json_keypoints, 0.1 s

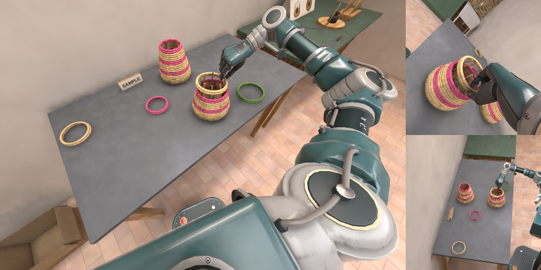R 539 -300 167, 20 26 -94, -13 96 24, 0, tips 15 37 124, 16 57 125, 7 45 64, -10 42 57, -22 42 52. Base. Camera 116 -31 532, 47 -19 -86, -38 -93 0
{"arm": {"points": [514.6, -330.9, 279.9, 540.4, -309.3, 164.2, 537.9, -290.1, 169.0], "thumb": [15.3, 36.5, 123.8], "index": [16.0, 57.1, 124.8], "middle": [6.7, 45.0, 63.8], "ring": [-10.4, 42.1, 56.9], "little": [-21.8, 41.6, 51.7]}, "base": [0.0, 0.0, 0.000]}

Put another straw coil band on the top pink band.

{"arm": {"points": [514.1, -330.2, 268.1, 540.0, -308.9, 152.5, 537.5, -289.3, 157.3], "thumb": [15.9, 41.8, 122.6], "index": [17.0, 53.1, 123.8], "middle": [6.7, 45.0, 63.6], "ring": [-10.6, 42.3, 56.7], "little": [-21.2, 40.8, 52.3]}}
